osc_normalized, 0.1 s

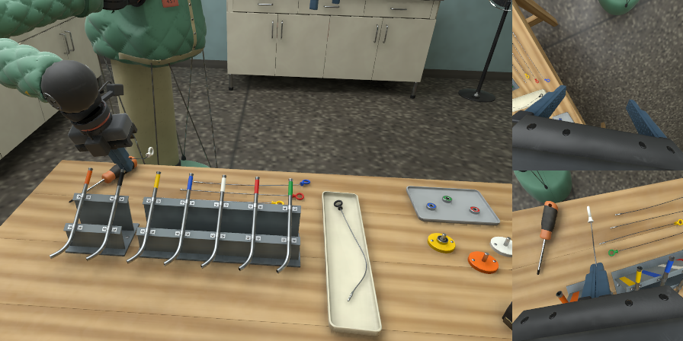R 727 -693 127, -1 37 -93, 84 51 20, 0. L 814 -66 384, 0 0 -100, 0 100 0, 110. Camera 1365 -1078 568, -51 67 -54, 79 62 2

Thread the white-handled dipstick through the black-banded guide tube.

[0.000, 0.000, 0.000, 0.000, 0.000, 0.000, 0.60, 0.000, 0.000, 0.000, 0.000, 0.000, 0.000, -1.00]
